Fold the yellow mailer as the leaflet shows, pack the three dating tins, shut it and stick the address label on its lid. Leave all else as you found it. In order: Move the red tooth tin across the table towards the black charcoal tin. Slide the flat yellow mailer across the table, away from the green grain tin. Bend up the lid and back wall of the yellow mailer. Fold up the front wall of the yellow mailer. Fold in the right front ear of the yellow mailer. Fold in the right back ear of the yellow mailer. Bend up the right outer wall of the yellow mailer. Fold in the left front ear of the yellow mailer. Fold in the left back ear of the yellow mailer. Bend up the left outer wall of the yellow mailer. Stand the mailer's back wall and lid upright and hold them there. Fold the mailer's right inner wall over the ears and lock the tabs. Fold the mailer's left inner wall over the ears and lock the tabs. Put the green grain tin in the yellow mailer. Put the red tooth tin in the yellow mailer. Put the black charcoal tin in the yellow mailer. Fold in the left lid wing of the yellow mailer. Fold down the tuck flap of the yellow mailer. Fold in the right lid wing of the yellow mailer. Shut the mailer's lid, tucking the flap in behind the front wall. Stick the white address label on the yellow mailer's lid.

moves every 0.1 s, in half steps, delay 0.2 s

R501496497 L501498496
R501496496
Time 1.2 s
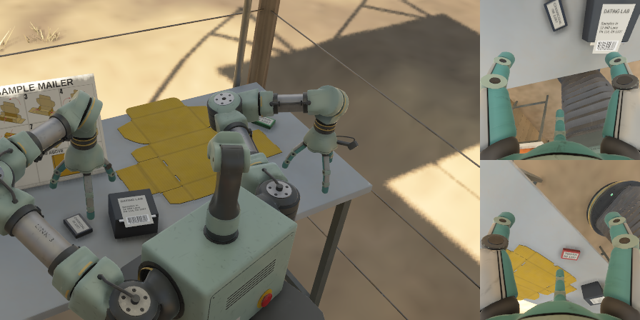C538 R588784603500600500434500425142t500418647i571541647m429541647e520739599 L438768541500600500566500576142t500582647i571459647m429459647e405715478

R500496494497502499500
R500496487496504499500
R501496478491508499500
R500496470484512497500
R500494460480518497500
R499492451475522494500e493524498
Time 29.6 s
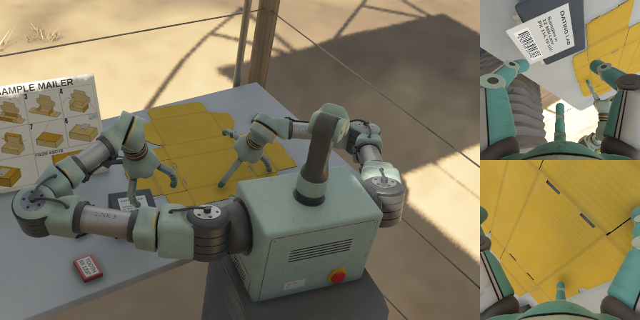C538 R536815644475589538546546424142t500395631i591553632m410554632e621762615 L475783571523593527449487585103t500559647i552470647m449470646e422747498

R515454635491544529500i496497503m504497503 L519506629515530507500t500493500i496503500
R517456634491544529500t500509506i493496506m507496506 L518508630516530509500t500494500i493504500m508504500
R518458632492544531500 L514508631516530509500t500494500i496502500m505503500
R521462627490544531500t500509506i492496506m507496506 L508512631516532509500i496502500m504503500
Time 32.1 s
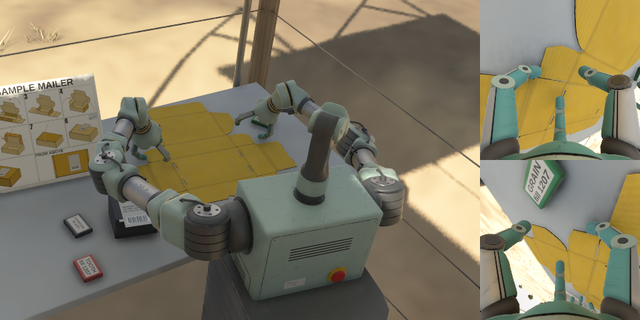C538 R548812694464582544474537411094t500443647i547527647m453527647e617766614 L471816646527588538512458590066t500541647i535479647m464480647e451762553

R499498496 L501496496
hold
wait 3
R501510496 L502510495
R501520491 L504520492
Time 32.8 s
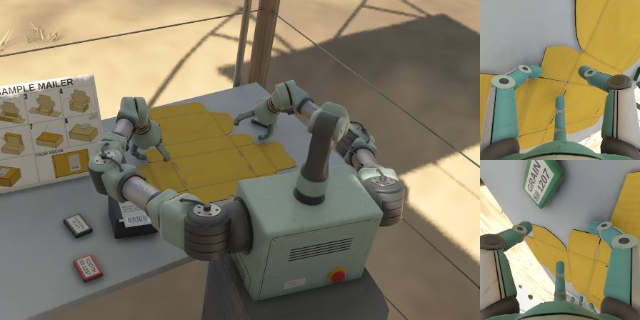C538 R548812694464582544474537411095t500444646i548528647m452528647e616766614 L471815646527588538512458590066t500541647i535479647m464480647e451762553

R505522485 L513522489
R510512481 L523512487
R526506489500498500500 L539504490500498500500
R540504498500496500500i503503500 L554504495
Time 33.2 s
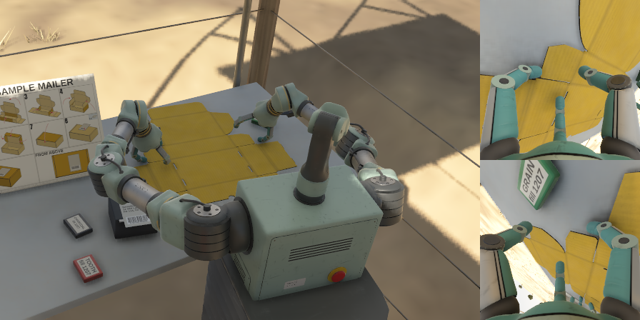C538 R548814693464582545474537411094t500444646i546526647m452528647e617768614 L472818646527588538512457590066t500541647i535480646m464480647e451763552

R552502509500494500500i505503500 L564504500499496498500
R557502509500494500500i507503500 L568504499499494498500i500497501
R554502485500488500500i508503500 L564504477499492498500
R547502455500482500500i509504500 L556504450499488498500i500496501
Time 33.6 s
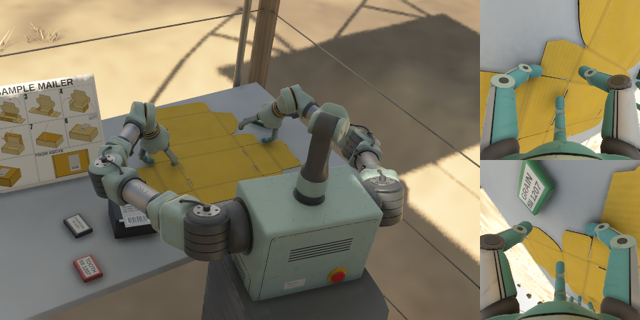C538 R553814693463582544476537410092t500444646i544526647m452528647e621768613 L479818645526588539511457590066t500541647i536482646m464480647e451764552

R539502437500480500500 L550504426499486498500i499495501
R533502433500484500500i510505500 L548502416499486498500
R528502437500488500500i510506500 L546502415499488498500i500493501
R526502444498490501500i510507500 L544502418499488498500i501493501
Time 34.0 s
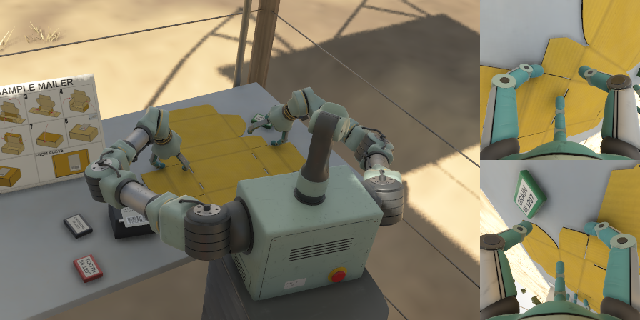C538 R560814687460582541483537409093t500444646i545525647m452528647e631769612 L487818639524588541506457590065t500541647i535483646m464480647e449766550

R521502458498494501500i510508499 L543504420499490498500i501493501
Ri510509499 L541504425497490499500
Ri509509499 L530504442i502493501
Ri509509499 Li502492501
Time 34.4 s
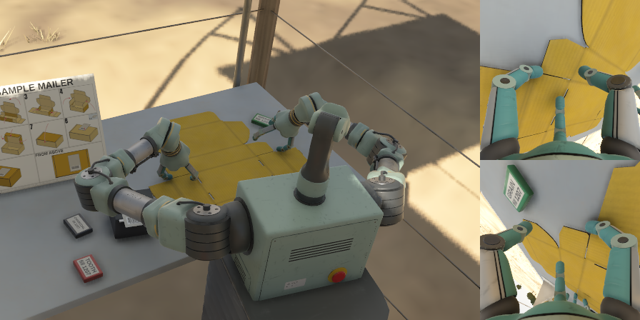C538 R563814680457582539488538408094t500444646i547525647m452528647e640770609 L494818627521588542501456590065t500541647i535481646m464480647e444768543

Ri509510499
Li503492501
L502504495499500498500
R501506496i509510499 Li503491501
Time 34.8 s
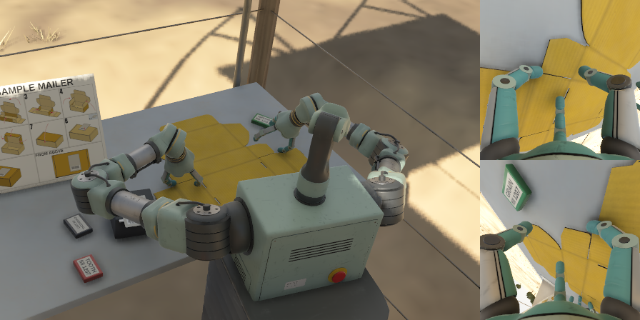C538 R563814679457582539488537408095t500444646i548526646m452528647e641770609 L496818622520588542499457590065t500541647i534481646m464480647e442768541

hold
Ri509510499 Li504491501 B499500500
Ri509511499 B492498500
B478496501
B462493501
Ri511513499 Li503487501 B450490501
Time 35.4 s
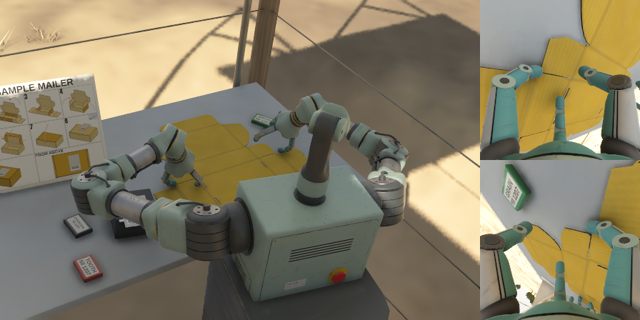C538 R564814678458582539489537408094t500444646i547526646m452528647e641770608 L497818621521588543499457590066t500541647i536482646m464480647e443768540

Ri511513499 B443488501
Ri511511499 Li503488501 B441489501
B446490501
B455491500
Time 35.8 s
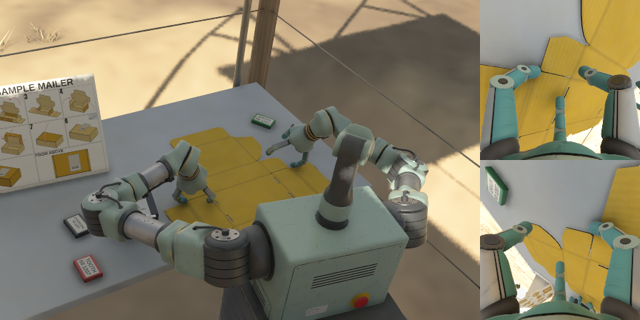C538 R575813659457582539489538408096t500444646i548530646m452528647e652770592 L508817601520588543499457590068t500541647i536477646m464480647e452768523

Ri509507499 Li502494501 B469494500
Ri509506499 B485497500
Li501495501
Ri508505499
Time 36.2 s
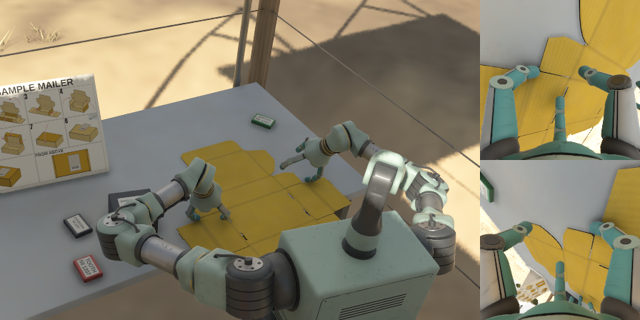C538 R584813644457581539489538408097t500444646i549531646m452528647e661771576 L518817587520588543499456590068t500541647i537476647m464480647e463768507

Li501497501
Ri506501501 Li502497501
Ri505500501 Li503498501
Ri505499501 Li503498502
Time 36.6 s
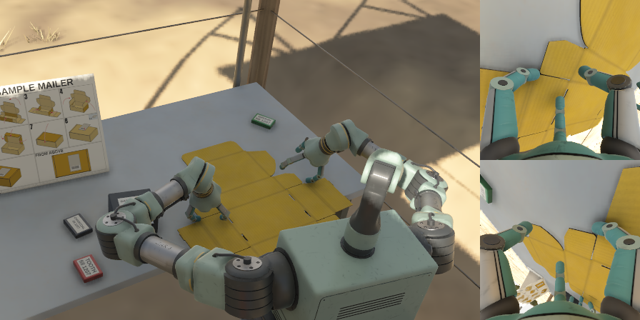C538 R584813645458583538489536408099t500444646i551533645m452528647e661770575 L517817587520589542498457591067t500541647i534474646m464480647e463768506

Ri505499501 Li503499502
Ri505498501 Li503500502
Ri504498502 Li504500502
Ri504498502 Li504501501
Ri504498501 Li505501501
